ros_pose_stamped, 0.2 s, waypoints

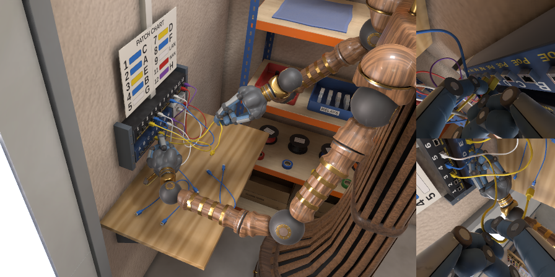R 543 192 400, 72 40 -56, -58 79 -18, 0, tips 0 21 148, 9 1 179, 0 -24 105, -11 1 179. L 783 186 213, 53 -85 -1, 85 53 0, 0, tips 0 -21 147, 10 2 177, 0 25 104, -12 2 178. Base. Camera 265 1226 1254, 22 -72 -66, -94 -34 5
right_pose: {position: {x: 0.5431, y: 0.1921, z: 0.4002}, orientation: {x: -0.315, y: 0.826, z: 0.066, w: 0.464}}
right_gripper: {position: 0.0000}
right_thumb: {thumb_x: 0.0000, thumb_y: 0.0210, thumb_z: 0.1485}
right_index: {index_x: 0.0095, index_y: 0.0010, index_z: 0.1788}
right_middle: {middle_x: 0.0001, middle_y: -0.0238, middle_z: 0.1047}
right_ring: {ring_x: -0.0112, ring_y: 0.0012, ring_z: 0.1791}
left_pose: {position: {x: 0.7829, y: 0.1860, z: 0.2131}, orientation: {x: 0.345, y: 0.620, z: -0.341, w: 0.616}}
left_gripper: {position: 0.0000}
left_thumb: {thumb_x: 0.0000, thumb_y: -0.0210, thumb_z: 0.1465}
left_index: {index_x: 0.0101, index_y: 0.0017, index_z: 0.1770}
left_middle: {middle_x: 0.0000, middle_y: 0.0246, middle_z: 0.1045}
left_ring: {ring_x: -0.0118, ring_y: 0.0023, ring_z: 0.1778}
base: {forward: 0.0000, left: 0.0000, turn_left: 0.000}

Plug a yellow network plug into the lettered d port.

right_pose: {position: {x: 0.5432, y: 0.1920, z: 0.4002}, orientation: {x: -0.315, y: 0.826, z: 0.065, w: 0.464}}
right_thumb: {thumb_x: 0.0000, thumb_y: 0.0260, thumb_z: 0.1400}
right_index: {index_x: 0.0063, index_y: 0.0003, index_z: 0.1770}
right_middle: {middle_x: 0.0001, middle_y: -0.0257, middle_z: 0.1114}
right_ring: {ring_x: -0.0101, ring_y: 0.0016, ring_z: 0.1787}
left_pose: {position: {x: 0.7835, y: 0.1870, z: 0.2128}, orientation: {x: 0.344, y: 0.621, z: -0.340, w: 0.617}}
left_thumb: {thumb_x: 0.0000, thumb_y: -0.0261, thumb_z: 0.1401}
left_index: {index_x: -0.0004, index_y: -0.0013, index_z: 0.1725}
left_middle: {middle_x: 0.0000, middle_y: 0.0253, middle_z: 0.1106}
left_ring: {ring_x: 0.0002, ring_y: -0.0017, ring_z: 0.1728}
base: {forward: -0.0001, left: 0.0000, turn_left: 0.000}
